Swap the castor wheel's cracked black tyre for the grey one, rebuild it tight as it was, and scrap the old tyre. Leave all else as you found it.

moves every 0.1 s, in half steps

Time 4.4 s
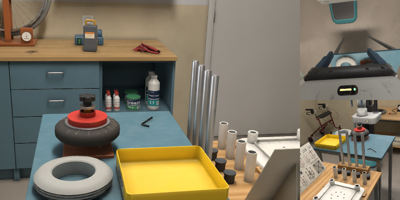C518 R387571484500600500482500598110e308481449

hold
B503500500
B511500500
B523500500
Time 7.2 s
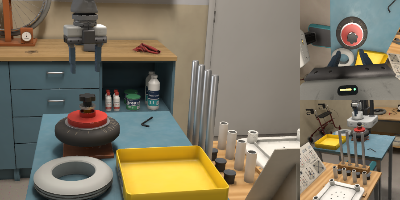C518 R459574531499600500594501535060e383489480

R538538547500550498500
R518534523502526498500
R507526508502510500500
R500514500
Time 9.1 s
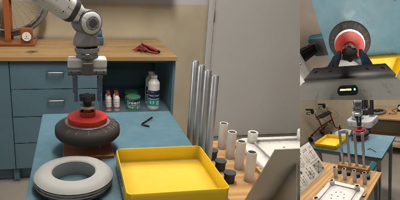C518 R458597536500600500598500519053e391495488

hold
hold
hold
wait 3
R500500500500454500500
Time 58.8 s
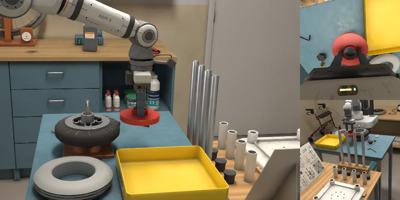C518 R499607535499600500510500400048e420520494

R528610500
R514598501
R504570500
R500544500
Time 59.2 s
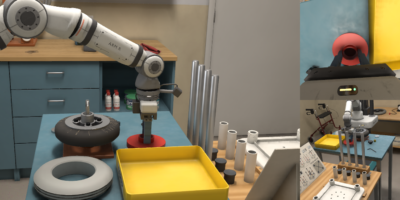C518 R503627534500600500509500400048e427531496

R500526500
R498520500
R500512500
hold
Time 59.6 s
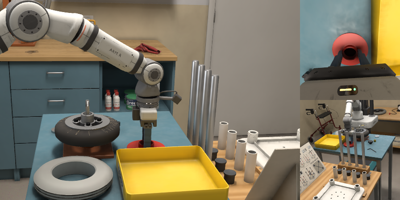C518 R503631534500600501509501400048e428533496

hold
R500500500500500500500
hold
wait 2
R500500500498500500516
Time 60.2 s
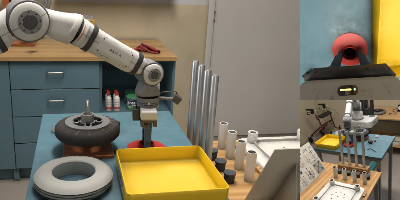C518 R503631534500600501509501400048e428533496

hold
hold
hold
hold
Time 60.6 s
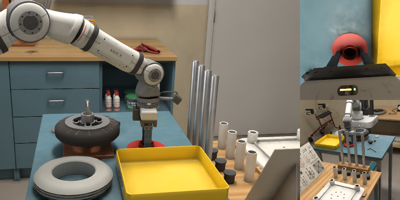C518 R503631534500600500509500400064e428533496

hold
R498490500
R498472500
R498454500500508500460
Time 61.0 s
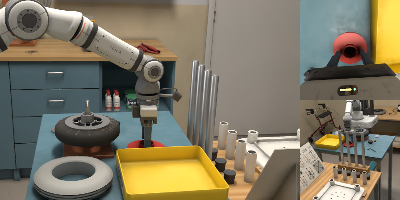C518 R503628534500600500509500400064e427532496

R500446500500530500460
R500452498500556500462
R498466500500584500500
R496482500500602502500
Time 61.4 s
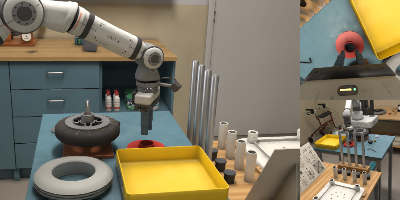C518 R502619534500600500464500407029e425528495

R496492502500608502500
R496496502500608500500
R492498503500608500500
R490498505500610500500
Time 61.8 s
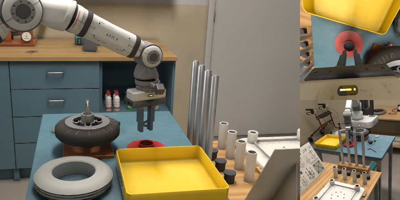C518 R501618535500600500409500458022e424527495

R492500507500610500500
R491500509500610502500
R491500509500610502500
R491500511500610500500
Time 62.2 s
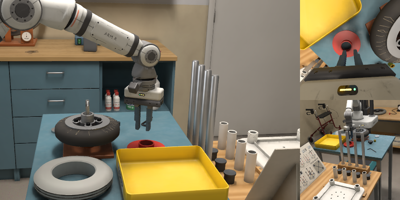C518 R500618537500600500406500535022e423526496

R491500513500608500500
R493500517500608500500
R495500518500610502500
R495500520500610502500
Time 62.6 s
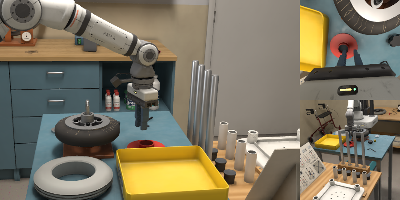C518 R498618540500600500458500591022e423526498

R498500524500610504500
R500498530500610504500
R503498538503608508500
R504498548505608512500
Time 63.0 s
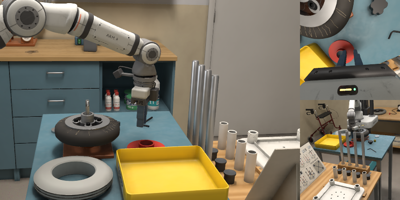C518 R499618547496600502533500594022e424531501

R506498558509608515500
R509498568513606517500
R510498581521604518500
R511496595531602518500
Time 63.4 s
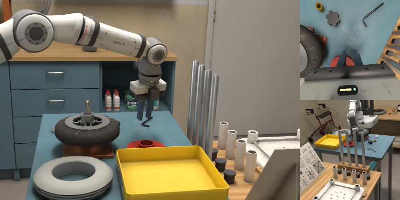C518 R500618562491598519589500546022e428540504

R514496611539596513500
R515494623547590509500
R514494631552580502500
R511498627552570496500
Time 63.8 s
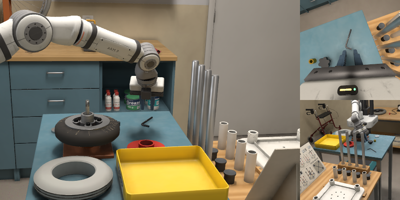C518 R503617588507586551599500486022e426541507

R510510614545560491500
R509528592535550489500
R504552560523534490500
R502562532514520493500
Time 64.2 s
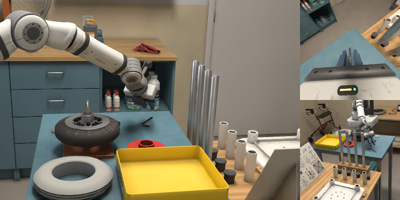C518 R505625604529572563590501457022e421542514

R503554512
R500534504
R500514500502500498500
R498504500
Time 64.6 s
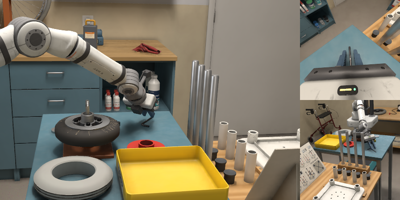C518 R505631605532571563589500455022e422546516

R500500500
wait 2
R498500500
R496504500500498500500
R496508500
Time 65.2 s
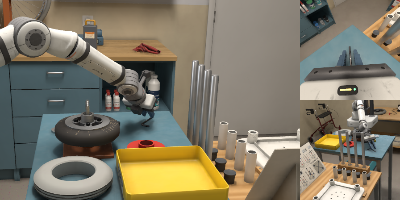C518 R505631605532570564589500455022e422546516

R498512498
R498512498
R498512500
R500512500
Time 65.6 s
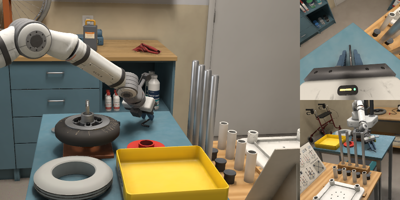C518 R504634605531570564590500456022e422547516

R500512500
R500510500
R500500500
hold
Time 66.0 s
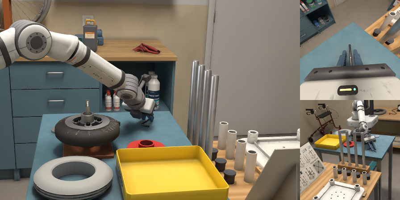C518 R504635605532570564590500456022e423548517

hold
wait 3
R498500500500500500478
hold
hold
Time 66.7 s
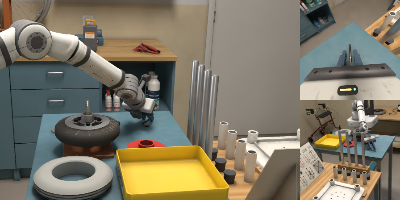C518 R504635605532570564590500456022e423548517

hold
hold
hold
hold
hold
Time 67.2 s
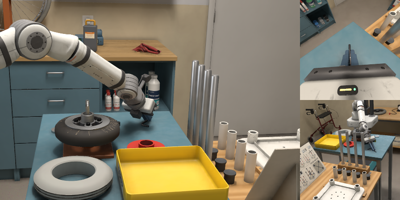C518 R504635605531570564590500456006e423548517

R500476498498498500500
R498450494496496500500
R489416481490488505500
R477402462481478507500
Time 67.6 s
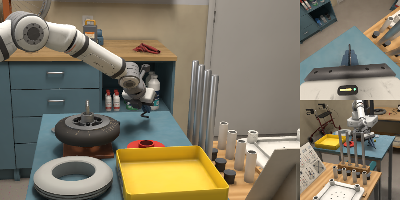C518 R503623603526574562592500461006e421542515

R465400438467464510500
R454412421455452511500
R445428410447444510500
R441442406440440506500
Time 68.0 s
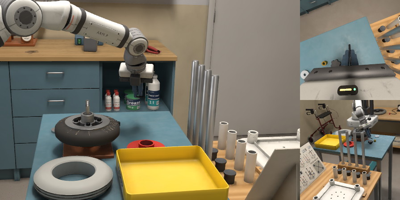C518 R493607587503591540600499495006e419532509

R437452406438436499500
R433462409439436492500
R427470411441436484500
R425474409440436478500
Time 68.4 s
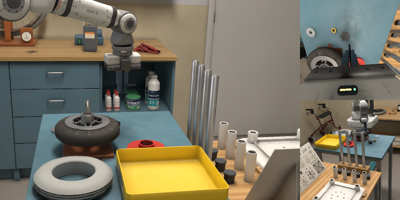C518 R479599568502600500592498539006e411522509

R419480412444434472500
R417486412447434466500
R413490410451436460500
R411494410457436455500
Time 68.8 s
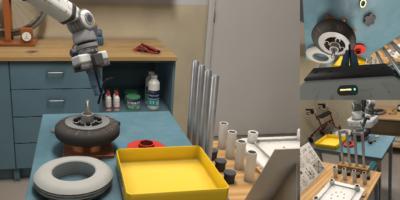C518 R463596550534590472565499576006e392504505

R416500416465440455500
R424506425475448460500
R446514446484462469500
R465520464491476481500
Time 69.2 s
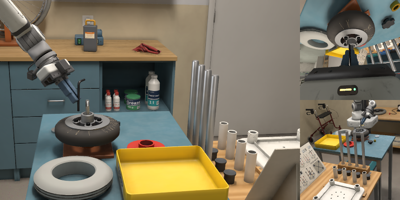C518 R449598536564573476535499593006e375492495

R485522483495488490500
R496518494
R500510500
hold
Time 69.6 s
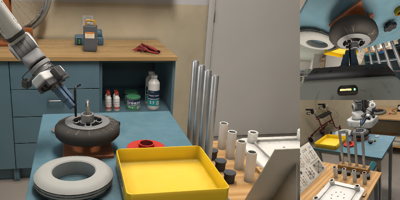C518 R448601535567571477532500595006e374492495

hold
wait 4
R500504498
R502510498
R502512500
